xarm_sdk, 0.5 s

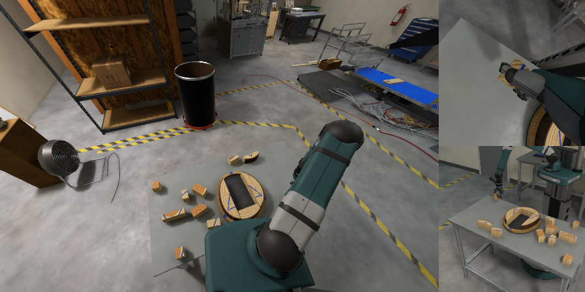R 415 -344 114, 60 -1 -80, -80 1 -60, 0, tips 75 77 78, 23 53 77, 5 52 79. Base. Camera 17 163 976, 65 -8 -76, -12 -99 0
arm.set_servo_cartesian([414.8, -343.8, 114.1, -142.8, -0.2, -90.7])
arm.set_gripper_position(0)
arm.move_thumb(74.7, 77.4, 77.9)
arm.move_index(22.5, 52.5, 76.8)
arm.move_middle(4.9, 52.3, 79.3)
base.move(0.0, 0.0, 0.0)

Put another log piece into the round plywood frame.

arm.set_servo_cartesian([364.0, -230.8, 115.5, -143.1, 0.1, -34.9])
arm.move_thumb(64.6, 82.7, 76.6)
arm.move_index(22.4, 52.9, 76.9)
arm.move_middle(4.9, 53.0, 79.7)
